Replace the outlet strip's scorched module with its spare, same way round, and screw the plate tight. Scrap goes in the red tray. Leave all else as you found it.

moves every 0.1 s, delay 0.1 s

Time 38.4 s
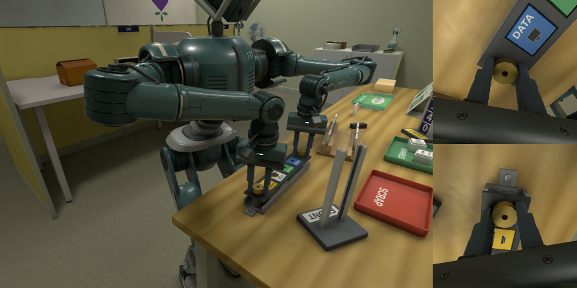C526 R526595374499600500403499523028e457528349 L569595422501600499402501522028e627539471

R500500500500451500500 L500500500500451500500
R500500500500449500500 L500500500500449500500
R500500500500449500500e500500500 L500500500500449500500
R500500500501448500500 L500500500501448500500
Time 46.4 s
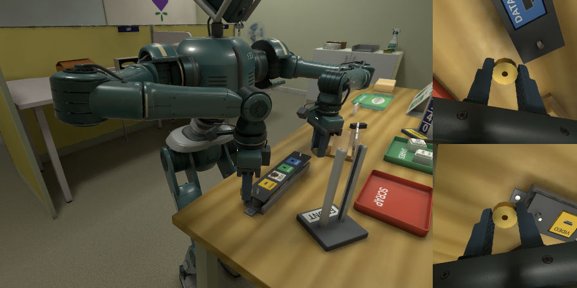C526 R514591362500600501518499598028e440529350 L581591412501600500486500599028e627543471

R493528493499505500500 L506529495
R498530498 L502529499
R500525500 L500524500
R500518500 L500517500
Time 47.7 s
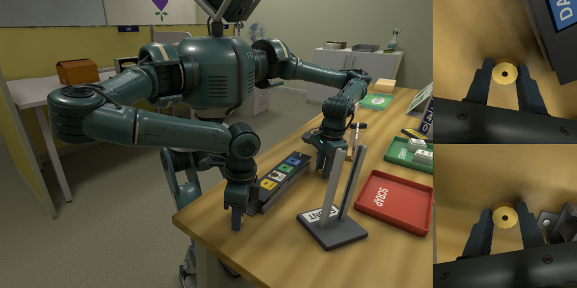C526 R511608359499600501525499597039e439536350 L583607410502600499486501599038e626550472

hold
L500499500
R500494500 L500494500
R500487500 L500487500
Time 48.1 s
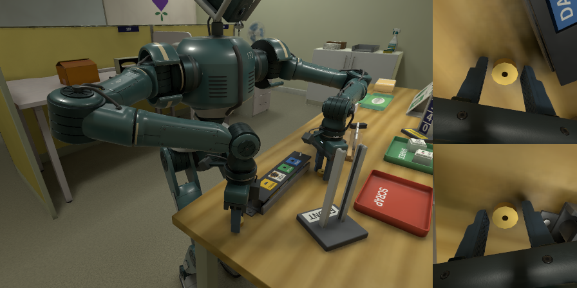C526 R512607359499600501525499597042e439535350 L583606410502600499486501599042e626549472

R501478501499502500500 L500477501500502500500
R503471503499505500500e500484500 L500470501500505500500
R508470509500513500500e506484499 L500469505500513500500
R514474516500522500533e514486498 L500471509500522500500
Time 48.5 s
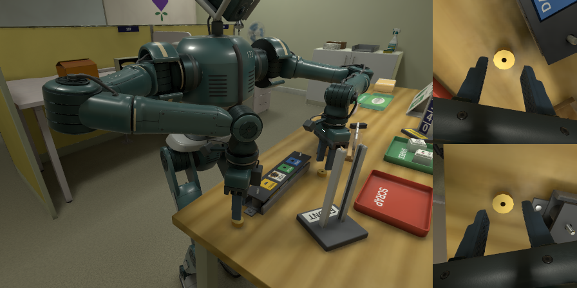C526 R513595361500600500534500594042e440530350 L583594411502600499496501600042e627544473

R520484523500533500500e523492497 L500480514501533500500
R525492528500542500500e532493497 L499487517501542500500
R528497531500547500500 L500492519500547500500
R529498533500549500500 L500493519500549500500e502493516
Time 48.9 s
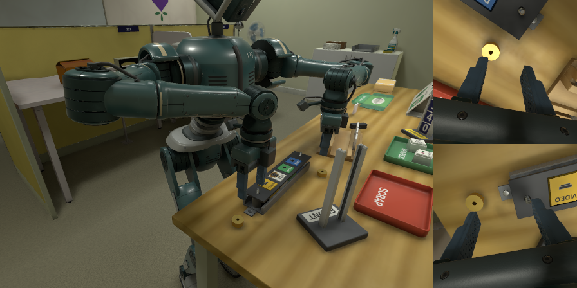C526 R524591372499600500580501559074e453526349 L583588418502600499552500585042e628541478

R529499533500549500500 L499494520500549500500e502493518
R528500533500549499500 L499494520500549500500e501495517
R528500533500550499500 L499494520501549500500e501497516
R529498532500549499500 L499493519501550500500e501497517
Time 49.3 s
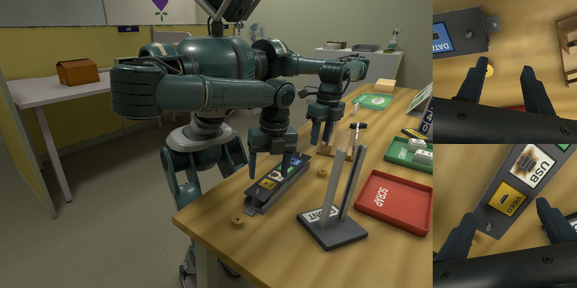C526 R536590387499600500599501490075e472525351 L583585427502600499596499528042e629539486

R526498529500544499500 L500493519500550500500e500497519
R521500525500537500500 L500495520500549500500e499496519
R515501518501527500500 L499495518500544500500
R510499511500517499500 L499495515500537500500
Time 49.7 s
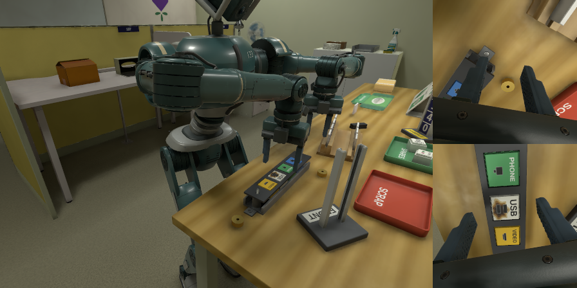C526 R546590397499600500579501439075e485524356 L583582435501600498591498458042e629537494

R505500505500508499500 L499497510500527500500
L500498506501517500500
L500499503501508500500
R499500499500500500500
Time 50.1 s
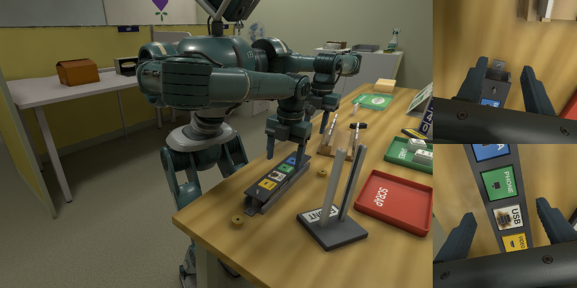C526 R547590399500600500575501433075e487523356 L583581438501600499575498434042e629537497

hold
hold
R500503500
R500507501
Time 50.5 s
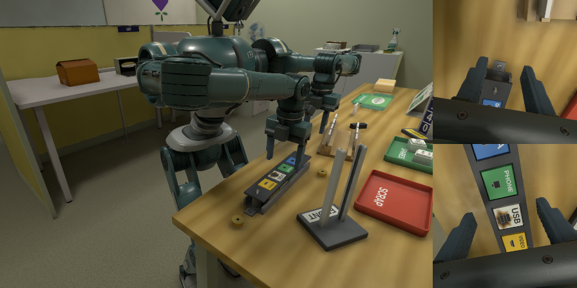C526 R547590398500600500575500433075e487524356 L583581438501600499575498434042e629537497

R500513501
R500518500
R501518500
R500515500
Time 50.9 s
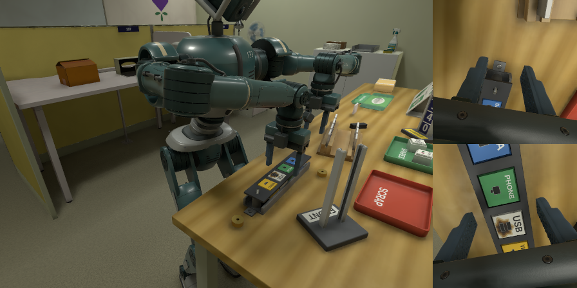C526 R547597399499600500575501433075e488527356 L583582438501600499575498434042e629537497

R500511500
R500506500
R500503500
R500501500
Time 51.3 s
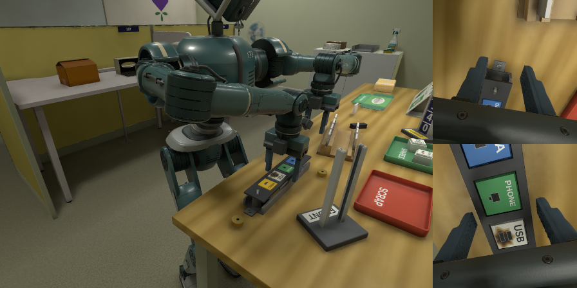C526 R547600399499600500575501433075e488529356 L583582438501600499575498434042e629537497

hold
R500499500500500500460
R500500500500500500460
R500500500500500500460
R500500500500500500460
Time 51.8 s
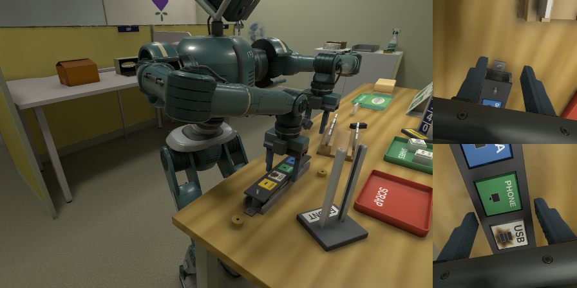C526 R547600399499600500575501433062e488529356 L583582438501600499575498434042e629537497

R500500500500500500460
R500500500500500500490
R500500500500500500490
R500500500500500500490
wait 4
R500498500
R500496500
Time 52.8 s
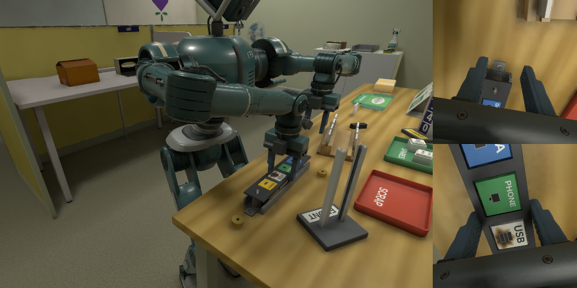C526 R547600399499600500575501433059e488529356 L583582438501600499575498434042e629537497

R500494500
R500491499
R500487498500499500500
R498485497500496500500 L498500498
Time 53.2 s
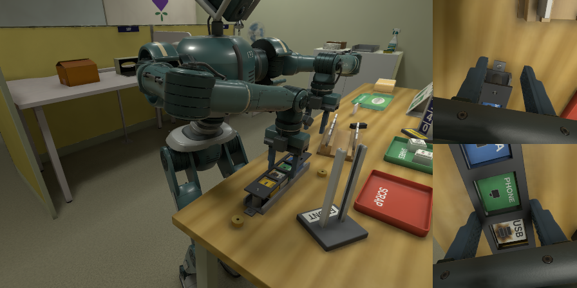C526 R547596398500600500575501434059e487527356 L583582438501600499575498434042e629537497

R495485489500489500500 L493501492
R492487479500480500500 L487503485500500500518
R487491468500470501500 L480504476
R483494460500462501500 L474505469
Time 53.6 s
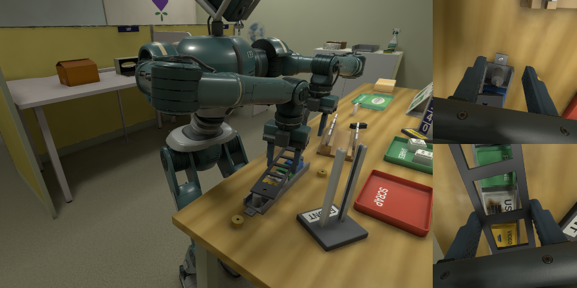C526 R543591390499600500591501458059e479525353 L577583432501600499575498434055e629538485

R481496455500456500500 L469506464e491503439
R480497453500454500500e463501492 L467507462e487502439
R480497452500453500500e466500495 L467507462
R481497453500454501500 L467507462
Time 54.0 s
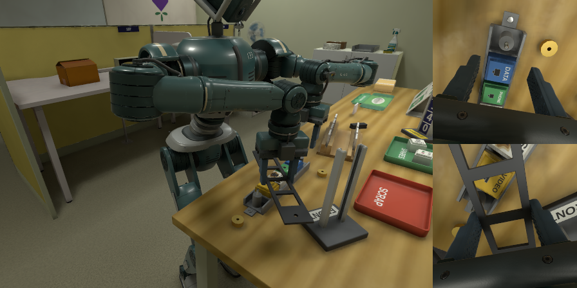C526 R535589370500600500597500524059e463526350 L563585416501600499575498434060e624540460

R482498457500458501500 L467507461
R485498463500464500500 L467506462
R489499474499474500500 L471506466
R493499485499484500500 L475505471
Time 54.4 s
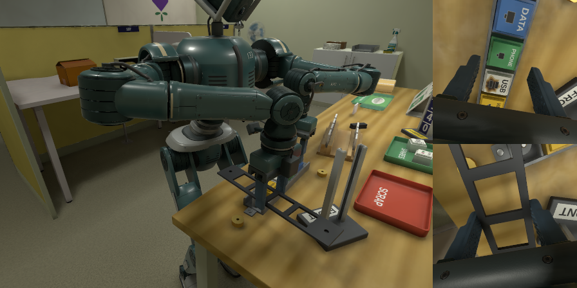C526 R528589354500600500572500570059e454527349 L549588400501600500575499434060e612542440

R497499493500492500500 L483503479
L489502487
L495501495
hold
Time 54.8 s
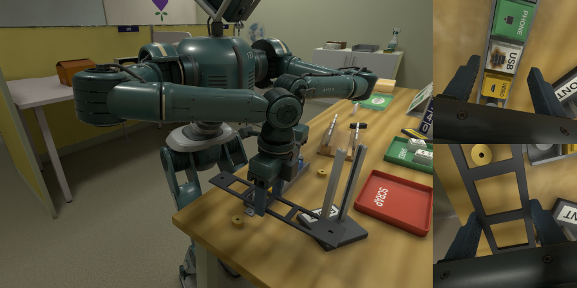C526 R527588352499600500567500574059e453527349 L543589393501600499575499434060e606542434

L500500500
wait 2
L500503500
L500508500
L500514500
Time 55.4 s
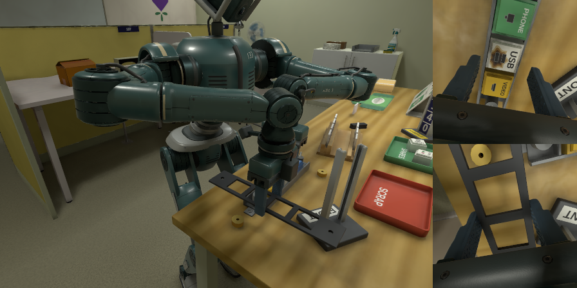C526 R527588352500600500567500574059e453527349 L543590393501600499575498434060e606543434

L500518500
L500519500
L500516500
L500511501
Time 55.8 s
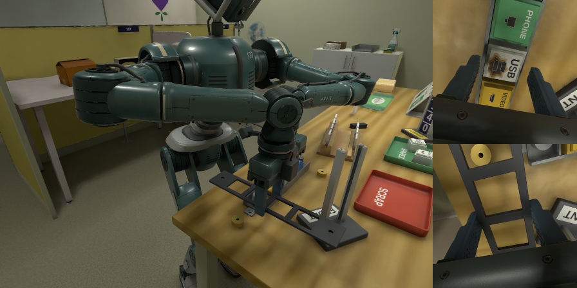C526 R527588352500600500567500574059e453527349 L543598393501600499575499434060e606547435

L500506501
L500503500
hold
hold
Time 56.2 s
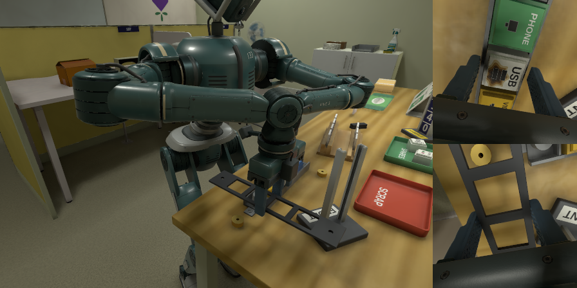C526 R527588352500600500567500574059e453527349 L543600393501600499575498434060e606548435

L499500500500500500460
L499500500500500500460
L500500500500500500460
L501500500500500500460
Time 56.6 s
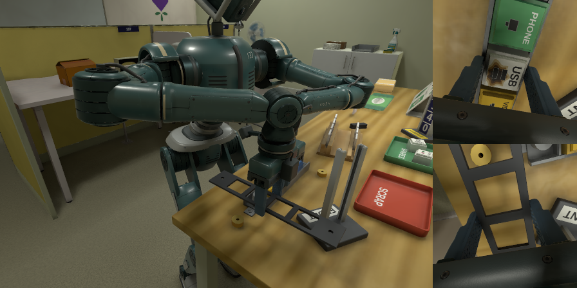C526 R527588352500600500567500574059e453527349 L543600393501600499575499434046e606548435

L501500500500500499490
L501500500500500499490
L501500500500500499490
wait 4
L501498500
L501496500
L501492500
L501486500
L501478500e500485497
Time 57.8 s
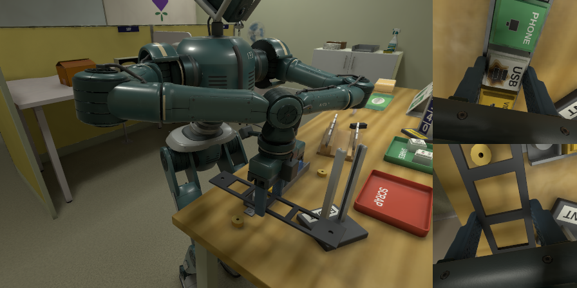C526 R527589352499600501567500574059e453528349 L543600393501600499575499434045e606548435

L501471499
L505467499499503500500
L511460499499506500500
L521477500500512500500
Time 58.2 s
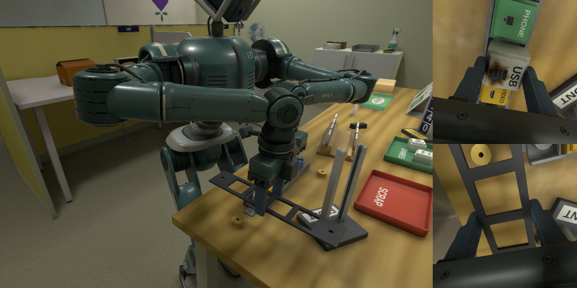C526 R527588352500600500567500574059e453527349 L545589393501600498573498432045e608541435

L531494499500518500500
L542501499500524500500
L549502498500528500500
L552503498500530500500
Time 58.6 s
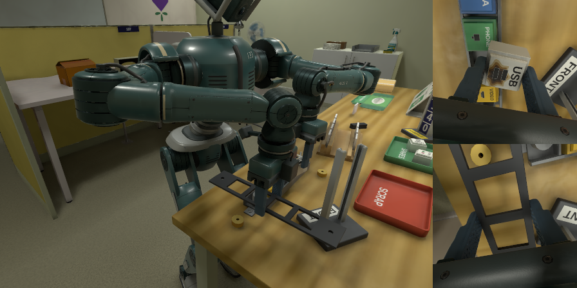C526 R527588352500600500567500574059e453527349 L560585393501600498550498413045e616540446

L552503498500530499500
L552503498500531499500e514496526
L552503498500531499500e512497525
L552503498499530500500e510498523
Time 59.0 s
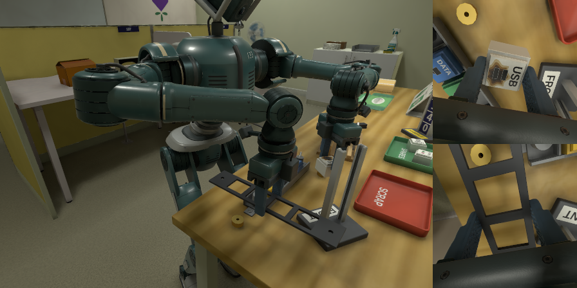C526 R527588352500600500567500574059e453527349 L583586392501600499506499400045e623539457

L552503498499530500500
L552503498500531499500
L551502498500531499500
L546503499500527499500
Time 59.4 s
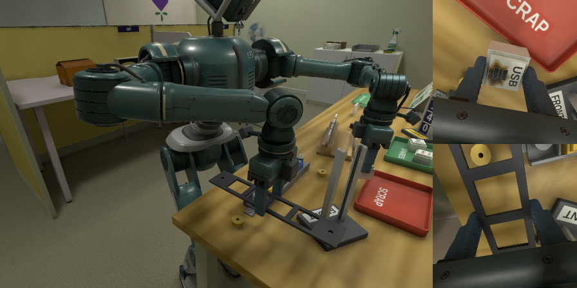C526 R527588352500600500567500574059e453527349 L605588391501600499462500408045e625539464

L540502499499523499500
L528501499499517499500
L517500499500511500500
L508500500500505500500
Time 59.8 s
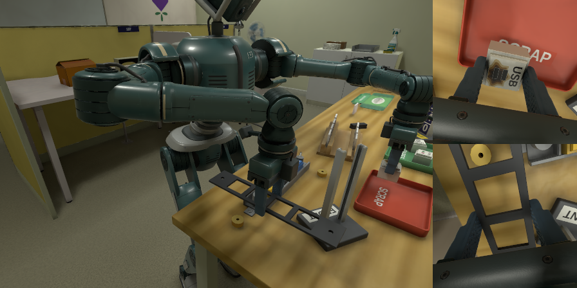C526 R527588352500600500567500574059e453527349 L621588390501600499436500423045e626539466

L502500500
hold
hold
hold
L498503501
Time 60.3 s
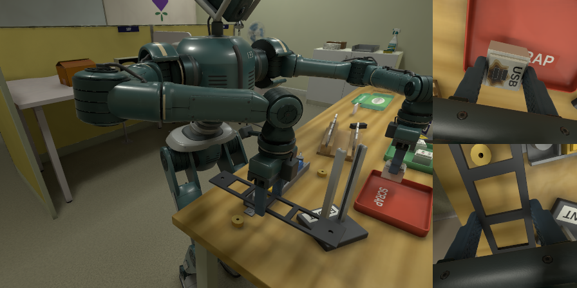C526 R527588352500600500567500574059e453527349 L622588390501600499434500425045e626539466

L497506501
L496511502
L496515503
L497518502
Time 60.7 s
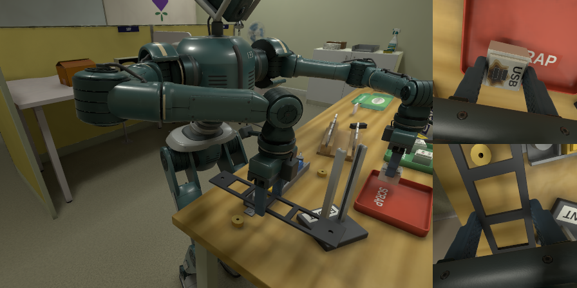C526 R527588352500600500567500574059e453527349 L620593391501600499434500425045e626541467

L498518501e500503501
L499515500
L500511500
L500508500
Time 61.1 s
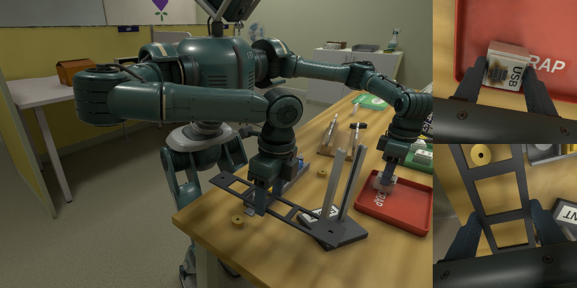C526 R527588352500600500567500574059e453527349 L620600391501600499434500425045e626543467

L500505500
hold
hold
L500504500500500500513
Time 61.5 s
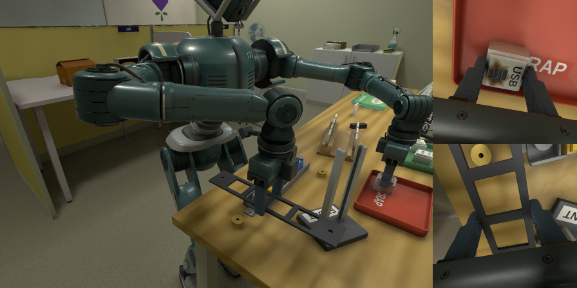C526 R527588352500600500567500574059e453527349 L620600391501600499434500425045e626543467

hold
L500502500
hold
L500496500
